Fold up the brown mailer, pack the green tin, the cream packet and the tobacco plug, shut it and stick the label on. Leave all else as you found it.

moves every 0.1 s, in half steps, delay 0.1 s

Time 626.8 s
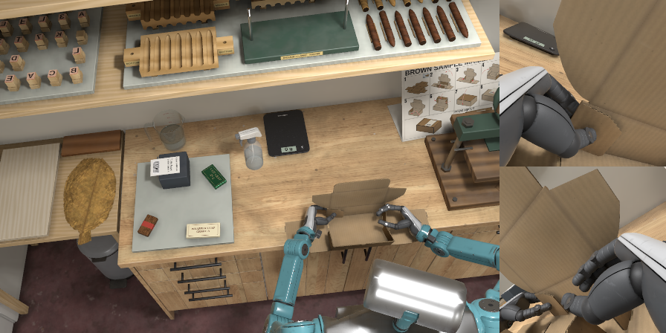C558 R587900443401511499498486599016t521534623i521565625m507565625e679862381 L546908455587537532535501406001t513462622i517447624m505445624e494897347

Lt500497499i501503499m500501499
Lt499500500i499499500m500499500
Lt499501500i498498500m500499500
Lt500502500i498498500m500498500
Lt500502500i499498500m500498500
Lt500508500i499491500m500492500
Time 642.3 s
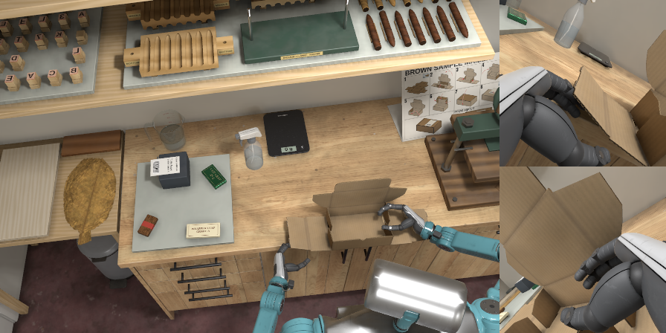C558 R589899442401510489488489599038t513520624i521573625m504573625e679857383 L515911419582534546548501412055t516489624i521419625m504419625e461884310

L492484517496532507500
Rt488499498 L491486514496526507500
Rm499501500 L493488513497522505500
L492492510497516503500
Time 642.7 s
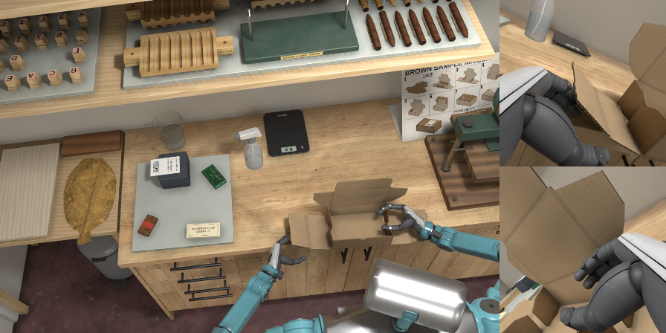C558 R589899442401510489488489599038t514520624i521573625m504573625e679857383 L514908420588539526528501404055t516489624i521419625m504419625e444864328

hold
Rm500501500 L500502502i501499500
Rt488499499
hold
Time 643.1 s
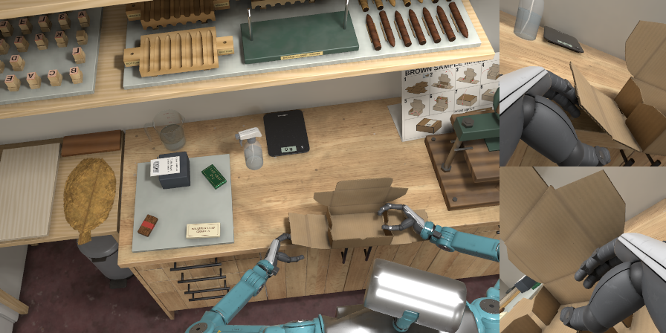C558 R589899442401510489488489599038t515520624i521573625m504574625e679857383 L513907421589540521523500403056t516489624i521418625m504419625e442859332

Rm499500500 L502500502
L501498506502502500500t500499500
R500522498496500499500 L500494518503510503500t500495500i500503500m500501500
R500520498494500499500 L497490532507516504500t500491499i500506500m500503500
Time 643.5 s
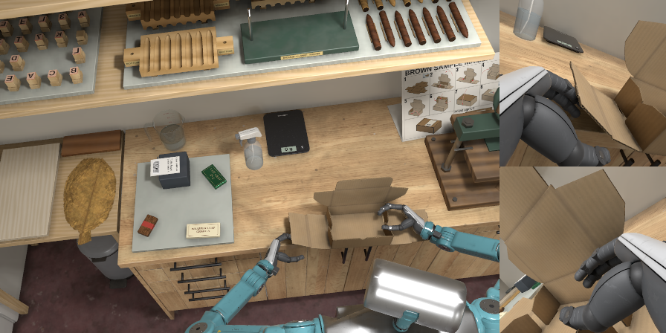C558 R589899442401510489488489599038t515520624i521573625m505574625e679857383 L513907421589540520522501402055t516488625i521418625m504419625e441857335

R502520498494498499500 L493486541509518506500t500490499i500506500m500504500
Rm498499500 L494484546511524506500t499501500i500499500m500501500
R500522498496500499500 L495480550513528507500
Rt490499498 L506476538516524510500i500495500
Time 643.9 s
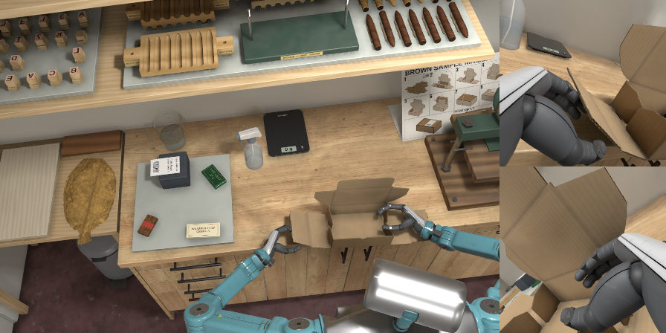C558 R589899442401510488487492599038t513520624i521573625m505573625e680857383 L512904429590543510506509401044t515482624i521423625m504421625e442849349

L516474520520516510500
Rt491500499 L522474511522512511500t500501500
Rm498501500 L523474509525512509500i500498500
L525474509525514509500
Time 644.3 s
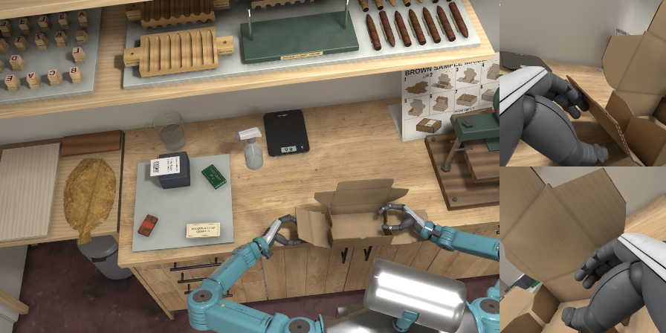C558 R589899442401510488488492599037t513521624i521573625m505573625e680857383 L515898433587549506492526404049t515485624i521421625m504421625e443848353

Rt492498499 L525474509525514509500
Rt493498499 L530478511526516512500
Rm497501500 L537486510528516512500
L539490510532518513500
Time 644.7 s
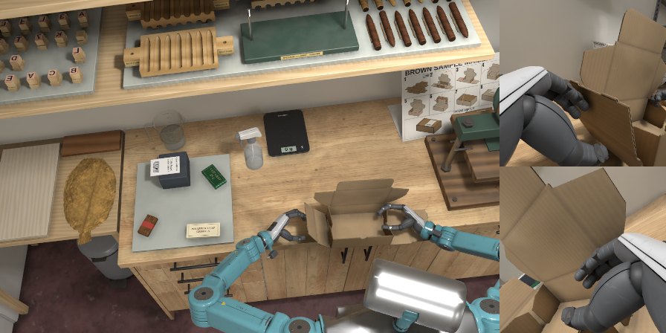C558 R589899442401510488487492599037t513521624i521573625m505573625e680857383 L520894435584554506480540411050t515485624i521420625m504421625e445848356

Rt494497500 L539492508532518513500i501499501
L541492509532518513500
Rt495497500 L539492508532518513500t500502500m500499500
R504520499492500500500 L535496509530518513500i501499500
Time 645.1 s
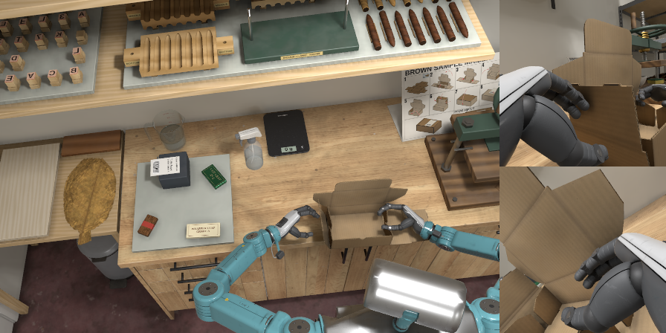C558 R589899442401510488487491599037t513521624i521573625m504573625e680857383 L529892436580560509465557426050t515485624i521419626m504421625e448851361

R504518499486500499500 L529504508530518513500t500502500i501498500m500498500
R504516501484500499500t496497500 L527508508530518513500
R502516500482500498500 L527508508530516513500t500502500i500497499m500497500
R502516500482500500500t499499500 L527508508530516513500
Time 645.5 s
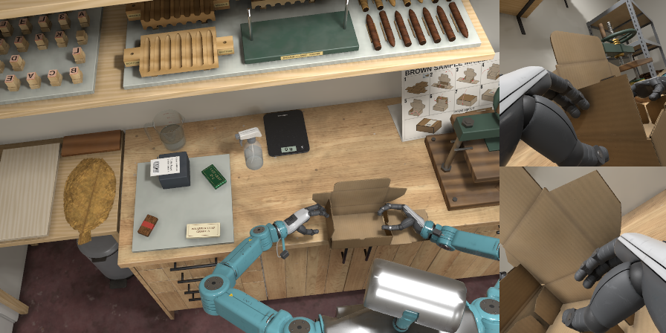C558 R589898442401510488487496599039t510519624i521573625m504573625e680855383 L534892438575565513451568446054t515487624i522418626m504419625e452853365

R502516500482500500500t502500500 L529512508530518513500t501503500i500495500
Rt505502500 L527514510528518514500i500494500
R502518498488500499500 L524516511526516514500i500492500m500498500
L524518511526514514500t500501500i500490500
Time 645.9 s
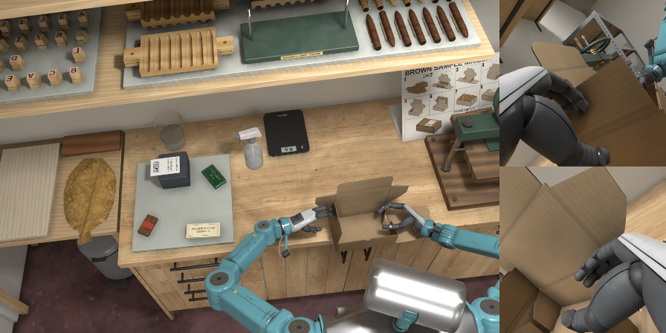C558 R589898443401510488488501599040t514519624i521573625m505576625e681854383 L538894439571567519438573471057t515490624i521420624m504417625e456854369

Rm497497500 L524520511525514516500t500501500i500489501
L520516510525516516500t500501500i500492500
Rm497496500 L514514509524514513500t500501500i500495500
L511510506516508510500
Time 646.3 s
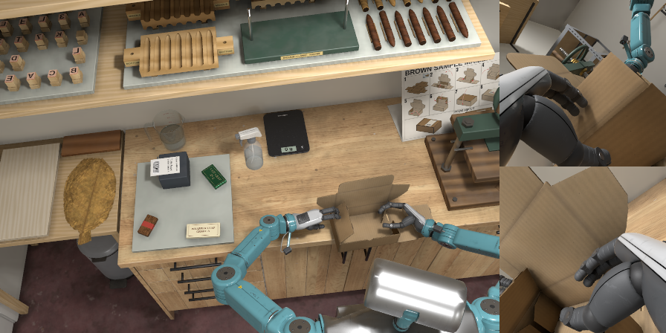C558 R590898443401510488488501599040t514520624i521573625m505576626e681854383 L542897441567570524430571490062t515491624i521412625m504415625e460855374

Rm497495500
Li500500501
Rm496495499
L502502500498500500500i500501500
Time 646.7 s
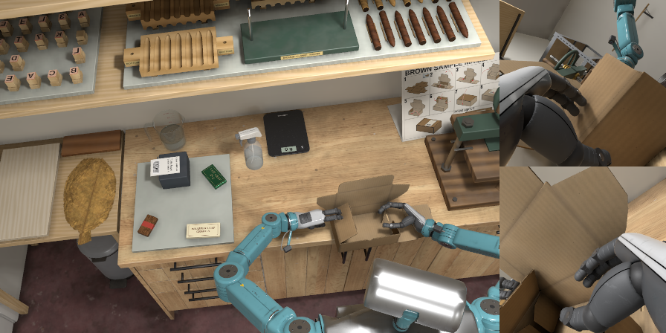C558 R590898443401510488488501599039t514520624i521573625m505575626e681854383 L543898442566570526428569495063t515491624i521411626m504415625e460855374

Rm496495499 Li501502500
L502504502i501502500
Rm497495499 Li501502500
Li501503500
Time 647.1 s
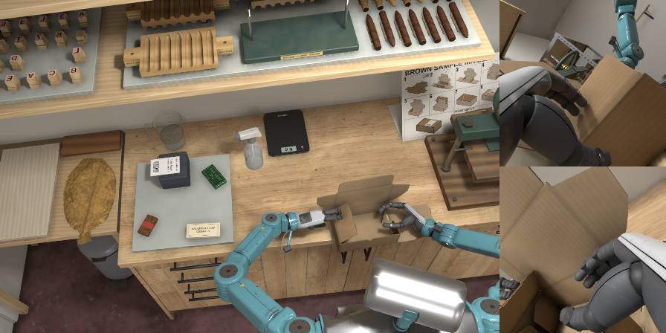C558 R590897443401510488488501599038t514520624i521573625m504574625e681854383 L543897442567570526429570495063t515491624i521412625m504415625e461855374

Rt501500500
L502508500497502503500i500504500
L505516503493506505500
L507526504491508506500i500501500
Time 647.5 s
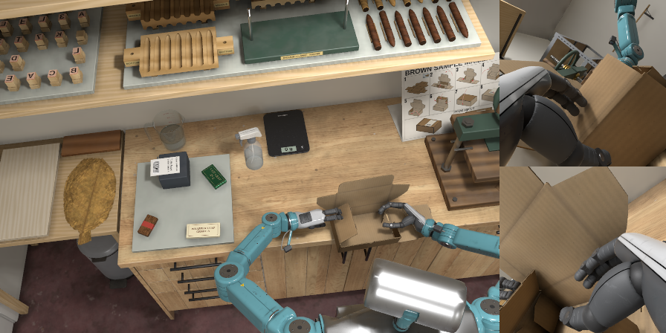C558 R590897443401510488488501599038t515520624i521573625m504573625e681854383 L543898442566571525428569495062t515491624i521412625m504415625e462855375

L507530504488508508500t500495500i500503500m500501500
L507528504487508512500t500490500i500507500m501504500
Rm497496500 L507522504489506522500t501483499i500511500m501507500
L507518504491504531500t501488499i500509500
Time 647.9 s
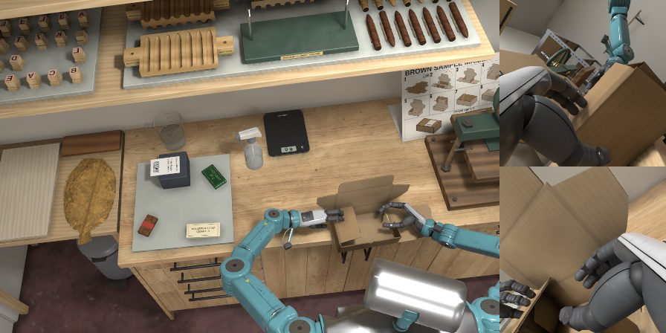C558 R590898443401510488488501599038t515520624i521573625m504573625e681854383 L545902442564576515424565494055t515485624i521414625m504415625e466853380

L505514503491504535500t500499500i500503500m500503500
L503516503491504535500t499508500i501504500m500503500
L503516503491502535500i501504500m500503500
R496522491492498500500 L504514501491502533500t499499500i500502500m500501500
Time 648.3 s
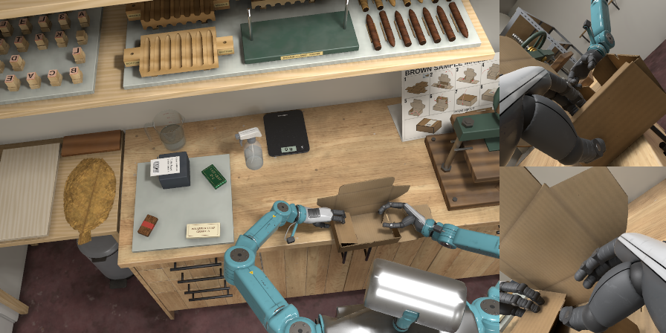C558 R590898443401510488488501599038t515520624i521573625m504573626e681854383 L546905442545589509411545494048t516482624i521419625m504420625e469843386

R496522491496498501500 L500512502492502527500t500492500i500504500m500501500
R496524491500498500500 L495512503493502521500
R496524491502498500500 L493512503494500519500t500494499
R496524491502498502500 L493512503494500517500t500495499i500505500m500503500
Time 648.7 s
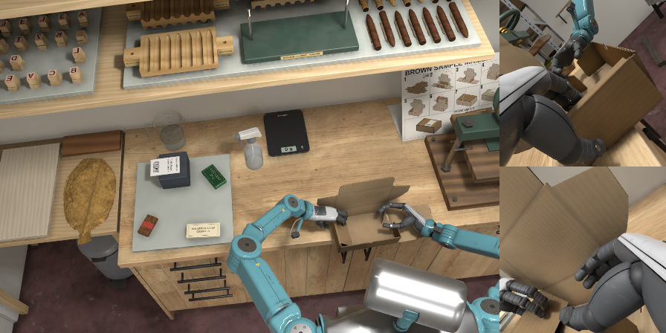C558 R590898443401511489488496599038t515520624i521573625m504573626e680856383 L546907442529596504405529494041t515476624i521420625m504420625e473837389

R496524491500498502500m498497499 L493510503495500513500t500495499i500506500
R496522491500498500500 L491508502498498510500t500495500i500507500m500504500
L488510499498498510500t500495499i500508499m500504500
Rm498496499 L487510501t500494499i499509499m500505500
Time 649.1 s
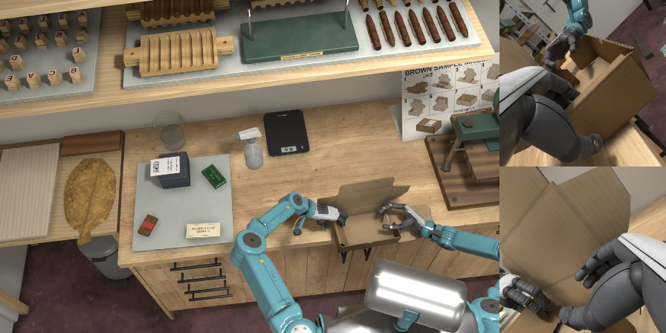C558 R590899442401511489488490599038t517520624i521573625m504574625e680857383 L545908442521598502403521493033t515470623i521422625m504422625e475834391

Rt498500500 L485510501500500500500t501494499i499510499
L484510501501500496500t501495499m500505499
Rt497500500m498498500 L484508501499498494500t501494499i500510499m500506499
L485506501499498494500t500494498i500511498m500506499
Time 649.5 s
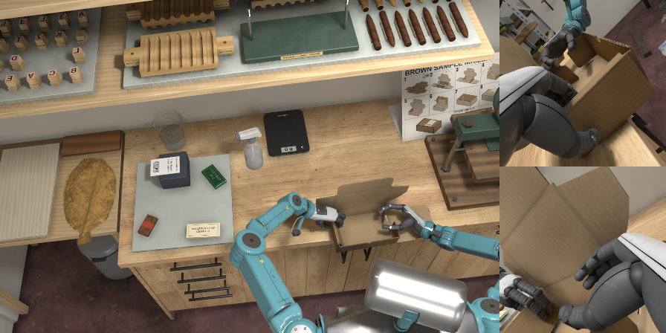C558 R589899442401511488487490599036t516521624i521573625m504572625e679857383 L543908442522598502403522494024t516464622i521425625m504425625e474835390

Rt497499500m498499500 Lt500494498i500512498m500507499
Lt500494498i500511498m500505499
Rm498501500 L493502503t500495499
Rm498501501 Lt500494499i500512498m500505499
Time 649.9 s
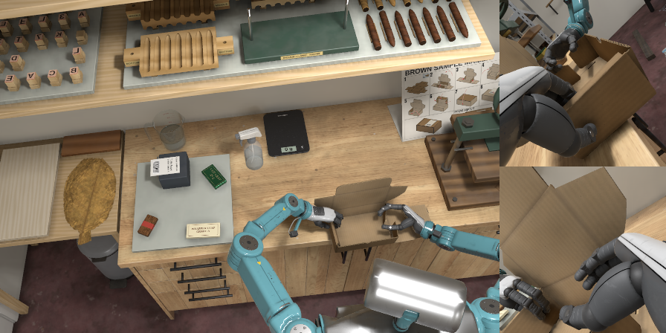C558 R589899442401511488487490599036t516521624i521573625m504571625e679857383 L542909442524597502403524493013t516458620i521430625m504430624e473836389

Rt497498500m498502501 Lt501492498i500513497m500506499
L493500503t501491497i499514497m500507499
Rm497501500 Lt501489496i499515496m501507498
R502520498494502501500m497501500 L491500502t501488495i499516496m501508498
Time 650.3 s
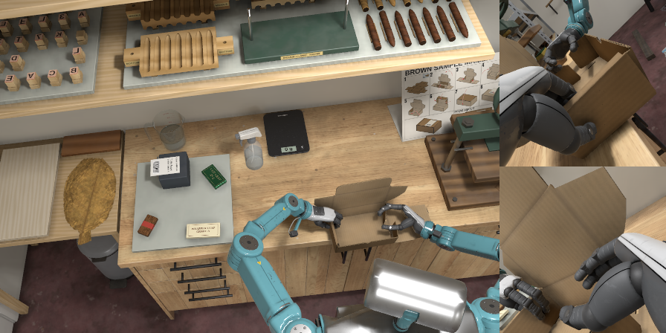C558 R589899442401511488487490599037t515521624i521573625m504572626e679857383 L542908442524597502403524493010t516457621i521432625m504432625e473836389

Rt497498500 Lt501487494i500516495
Rm497502500 Lt501486494i500517495m500509497
Li499518495
L493498503t502485493i499518494
